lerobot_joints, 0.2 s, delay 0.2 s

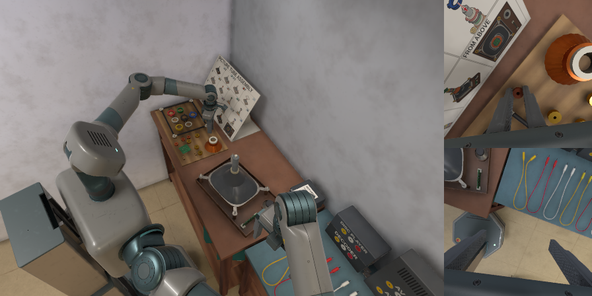R joints 124 76 -81 129 -55 116 -118, 348 -399 379, 0 0 -100, 0 -100 0, 128. L joints 89 43 -107 73 95 -73 -24, 705 373 23, 0 0 -100, -81 -58 0, 20. Torso joints 631. Base. Camera 54 -508 1144, 42 50 -76, 78 -63 2
{"right_j1.pos": 124.2, "right_j2.pos": 75.8, "right_j3.pos": -81.4, "right_j4.pos": 128.7, "right_j5.pos": -54.8, "right_j6.pos": 115.5, "right_j7.pos": -118.2, "right_grip.pos": 100, "left_j1.pos": 89.1, "left_j2.pos": 42.5, "left_j3.pos": -107.2, "left_j4.pos": 73.0, "left_j5.pos": 94.7, "left_j6.pos": -72.6, "left_j7.pos": -24.4, "left_grip.pos": 16, "t1.pos": 631.3, "forward.pos": 0.0, "left.pos": 0.0, "turn_left.pos": 0.0}

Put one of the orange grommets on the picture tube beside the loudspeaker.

{"right_j1.pos": 124.2, "right_j2.pos": 75.8, "right_j3.pos": -81.4, "right_j4.pos": 128.7, "right_j5.pos": -54.8, "right_j6.pos": 115.5, "right_j7.pos": -118.2, "right_grip.pos": 100, "left_j1.pos": 89.5, "left_j2.pos": 42.6, "left_j3.pos": -107.1, "left_j4.pos": 73.2, "left_j5.pos": 94.9, "left_j6.pos": -73.3, "left_j7.pos": -24.4, "left_grip.pos": 9, "t1.pos": 631.4, "forward.pos": 0.1, "left.pos": -0.2, "turn_left.pos": 0.0}
